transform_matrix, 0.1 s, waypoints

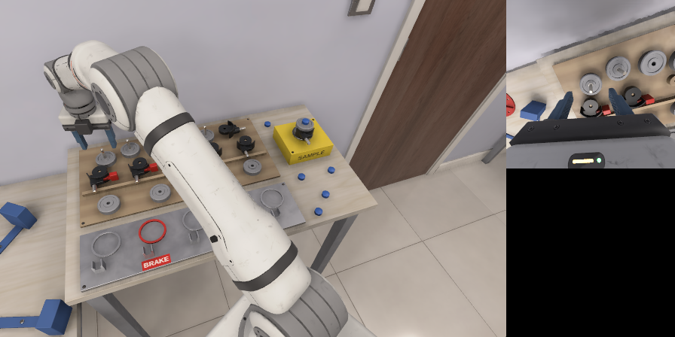R 747 -32 962, 0 0 -100, -65 -76 0, 68. Base. Camera 50 155 1594, 39 -52 -76, -74 -66 6
matrix: 0.762 -0.647 0.002 0.747 -0.647 -0.762 -0.004 -0.032 0.004 0.002 -1.000 0.962; gripper: 0.068
base: 0.000 0.000 0.000

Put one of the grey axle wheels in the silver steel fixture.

matrix: 0.764 -0.645 -0.004 0.748 -0.645 -0.764 -0.005 -0.033 0.000 0.007 -1.000 0.960
base: 0.001 0.000 0.000
